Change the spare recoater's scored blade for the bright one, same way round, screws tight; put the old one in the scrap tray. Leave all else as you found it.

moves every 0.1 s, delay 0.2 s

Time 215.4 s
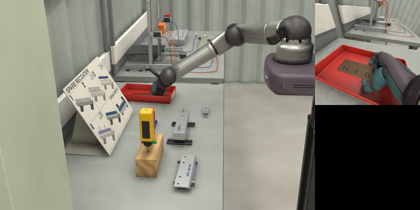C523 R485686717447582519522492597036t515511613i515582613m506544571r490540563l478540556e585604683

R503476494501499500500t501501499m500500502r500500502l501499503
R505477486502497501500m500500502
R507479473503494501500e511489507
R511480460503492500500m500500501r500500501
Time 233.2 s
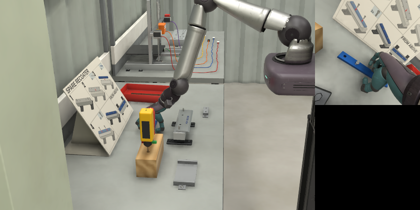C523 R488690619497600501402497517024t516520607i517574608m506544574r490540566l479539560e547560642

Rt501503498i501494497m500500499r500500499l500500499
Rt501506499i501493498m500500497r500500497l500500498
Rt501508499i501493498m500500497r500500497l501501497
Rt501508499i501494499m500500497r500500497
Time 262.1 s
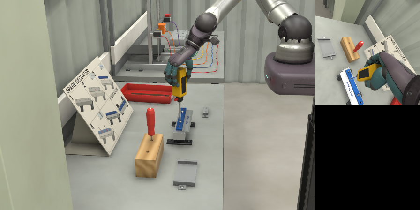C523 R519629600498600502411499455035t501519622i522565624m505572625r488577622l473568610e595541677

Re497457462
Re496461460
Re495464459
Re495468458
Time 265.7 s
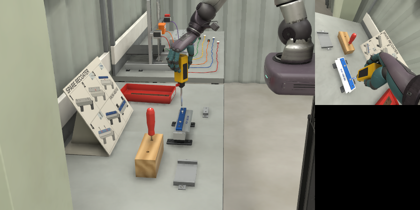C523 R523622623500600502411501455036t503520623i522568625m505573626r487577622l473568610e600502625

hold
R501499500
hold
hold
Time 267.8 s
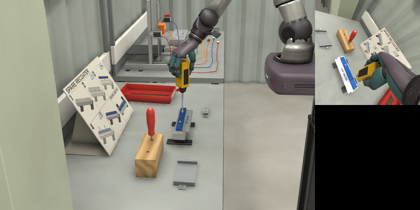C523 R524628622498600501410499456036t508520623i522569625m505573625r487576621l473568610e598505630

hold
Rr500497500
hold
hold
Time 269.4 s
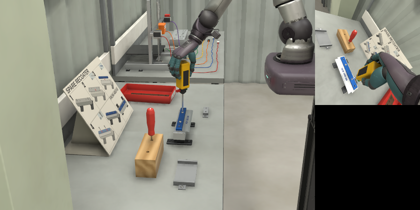C523 R524629622498600501410499456036t513520624i522570625m504573625r487574622l473568610e597505631

hold
Rt515529493r500495499
hold
R501507503
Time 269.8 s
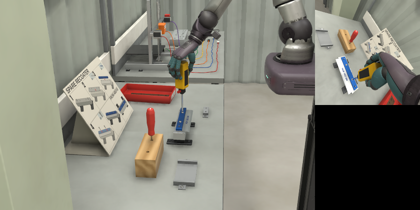C523 R524629621498600501411499454034t499521622i522566624m506575625r487579622l473568610e597505632

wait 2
R502505503499498499500
R502503503499493499500
R503501503500488499500
R503499503500485499500
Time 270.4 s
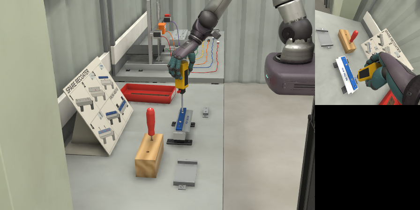C523 R524629622498600500413498451035t500521622i522567625m506575625r487579622l473568610e596505632

R503498503500485500500
R503497502500485500500
R503496502500485500500t509530492i498486496m499489497
R503496501500485500500
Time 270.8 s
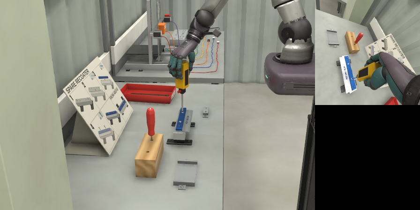C523 R524628623499600500423499436036t507520623i522569625m505574626r487577622l473568610e595506632

R503495501500485500500t504530491m500490497
R503495501500485500500
R503494502500485500500t502530491i499484495
R502493502500486500500
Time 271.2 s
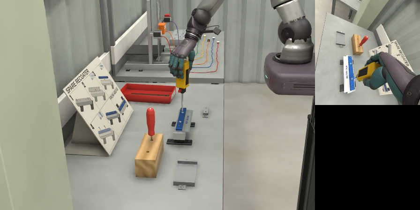C523 R525627623499600500435499424036t506521623i521569625m505574626r487577622l473568610e594507633

R502489500500492500500t502529492
R501486496500499500500
R499483487500507500500
R496482478500513500500t504529492i500486496
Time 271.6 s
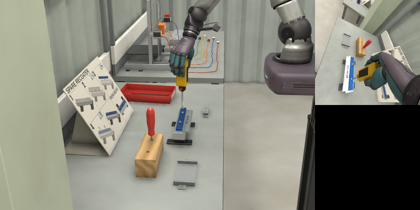C523 R525625623499600500442499419036t503521623i521568625m505574626r487578622l473568610e594507633

R492481466500518500500
R489480457500522500500t504529492r501496499
R486481449500524501500
R485482446500525501500
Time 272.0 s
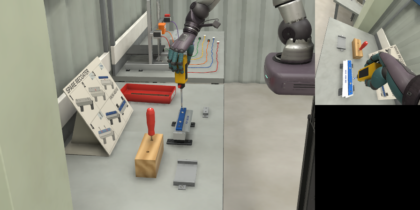C523 R522619614499600500429500430035t501521622i522568625m505574626r487578622l473568610e598503625

R484485444500525501500t504528492r501496500
R483487446500525500500
R483489451500522501500
R484491457499519501500
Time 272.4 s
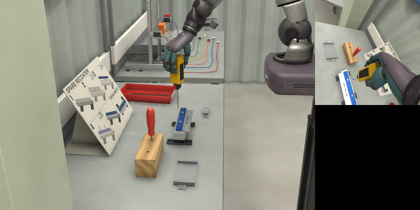C523 R517615597500600501412500452034t499521622i522567625m505575626r488580622l473568610e601500615

R486492462499517501500
R487494465499515501500t507527493i499488496e497502463
R487495465500515501500e497504459
R487497466500515501500
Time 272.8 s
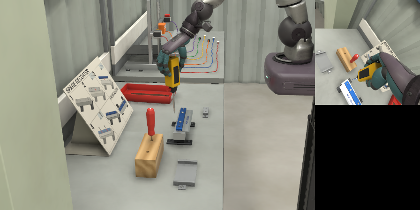C523 R511613583500600501404500472034t498522622i522567625m505575626r488580622l473568610e600500604

R485497465500515501500
R482498461500517501500e497512442
R479500456500519501500e497519432
R475503452500522501500
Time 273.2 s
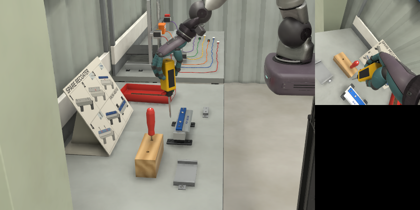C523 R506613573500600501401500486034t498521622i522567625m505575626r488580622l473568610e599503589

R471506449500524501500t508527494m500489497r500495499
R469511450500525501500
R468516452500525501500
R470521460500524501500
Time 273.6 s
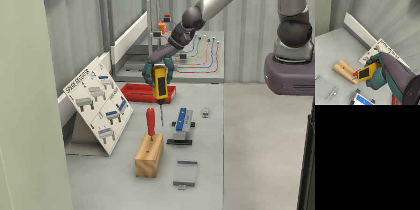C523 R497615557500600501401500511035t499521622i522567625m506575626r488579622l473568610e597512565

R473525469500522501500
R481523480500519501500
R488518489500514501500
R495511495500509501500
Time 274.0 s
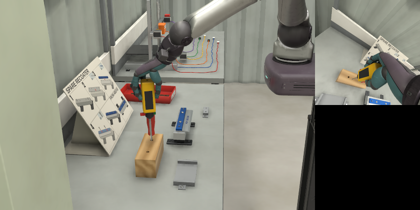C523 R488623546500600501406499535035t499521622i522567625m506574626r488579622l473568610e593529546

R499505499500505500500
hold
hold
R501499501
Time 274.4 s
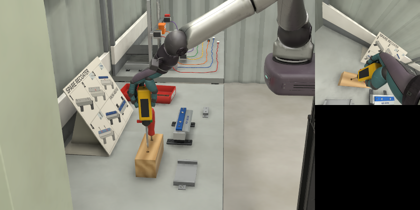C523 R486626545499600501410499543035t499521622i522567625m506574626r488579622l473568610e591534543

hold
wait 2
R502504500502500501500t506526494i499489497
R503509499502500502500t506523495i499491498m500491498r500497500
R503514499502500502500t506521496i499492498
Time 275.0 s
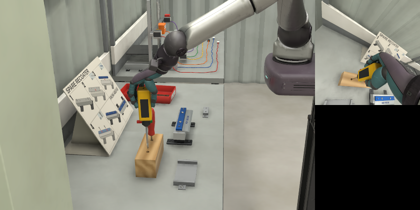C523 R486626545500600501410499543035t499521622i522567625m506574626r488579622l473568610e591534542

R503516500t506520497i499492498m500492498
R502519501t506518497i499492498
R502522501t506518497i499493498
R501527501
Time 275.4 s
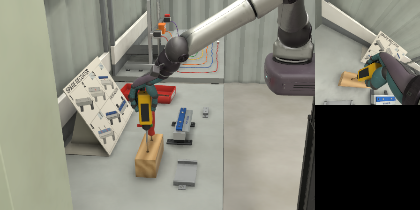C523 R486632544498600503410497543036t500520623i522568625m506575626r487579622l473568610e591538539

R501531501t505518497m499493498
R501530501t505517497
R502525501
R502515501
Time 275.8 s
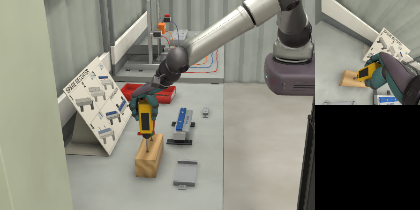C523 R486642544498600503410497543036t502520623i522568625m505575626r487579622l473568610e589544537

Rm500493498
hold
hold
R501501501t503513498i500494499m500495499r501499500
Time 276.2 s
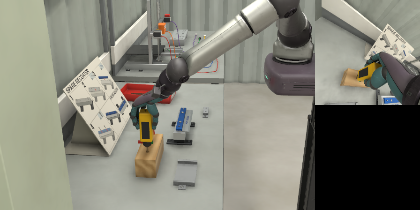C523 R486646544498600503410497543036t503520623i522569625m505574626r487578622l473568610e588546536

Rt501504500i500498500m500498500r500499500
Rt500499500i500501500m500501500r500501500l500501500
Rt500497500i500503500m500503500r500503500l500504500
Rt500495500i500505500m500505500r500506500l500506500
Rt506484500i499519500m499515499r500515500l499521499
Rt506478501i499525500m499520500r500523500l499526497
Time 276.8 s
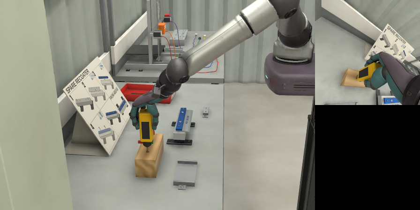C523 R486646544498600503410497543043t502517623i522572625m506578626r487581622l473571610e588546536

Rt510480500i499520500m499518499r500517499l500521496
Rt507489501i500512500r500506499l501510497
Rt506497500l501505498
hold
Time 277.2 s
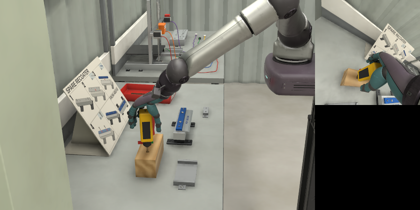C523 R486646544498600503410497543086t511495624i521595626m505597625r487602622l472596606e588546536

hold
R501497501
R501489501
R501478501
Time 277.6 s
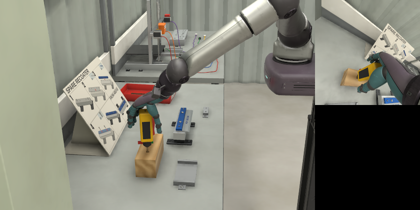C523 R486646544498600503410497543090t515494624i521599626m505599625r487600622l472600605e588546536

R502464501
R502455501500500501500
R504455502500497503500
R507461503500494506500
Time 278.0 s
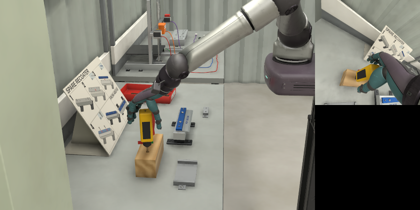C523 R486637544498600503410496543090t515494624i521599626m505599625r487600622l472600605e590541538

R517469507500490509500
R529474511500486512500
R543477517500484515500
R554478521500482516500
